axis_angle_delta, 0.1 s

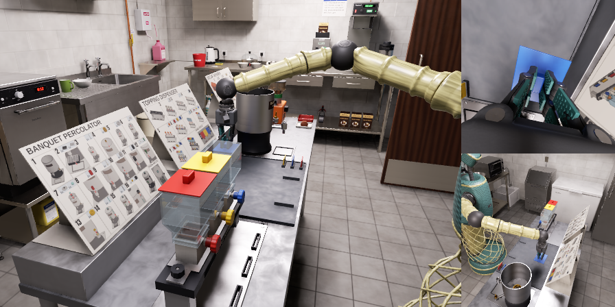R 919 -396 149, 0 0 -100, 100 -9 0, 15. Base. Camera 642 829 614, 19 -91 -38, -98 -21 0

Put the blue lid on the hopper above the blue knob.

position: -0.8 4.7 2.9; rotation: 0.63 0.76 0.18 0.3; gripper: 0.7
base: 0.0 0.0 0.0
